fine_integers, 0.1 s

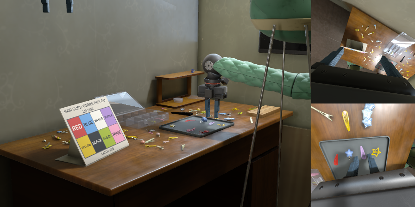R 467 -486 43, 0 0 -100, -100 8 0, 27. L 850 -7 470, 0 0 -100, 0 -100 0, 110. Base. Camera -112 1153 450, 45 -87 -20, -89 -46 0
46656,-48561,4322,-21344,23030,3,2681,84968,-668,46996,-31391,-3,34,11000,0,0,0

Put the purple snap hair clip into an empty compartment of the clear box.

46703,-48549,3757,-21368,23015,-5,2681,84959,-651,47012,-31401,-6,40,11000,2,1,4
